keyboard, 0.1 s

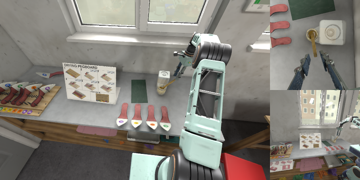R 322 567 643, -16 99 -2, -7 1 100, 36. Base. Head 6 49. Camera 762, 0 75 66, 100 0 0

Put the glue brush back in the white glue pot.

> a1 f8 s1
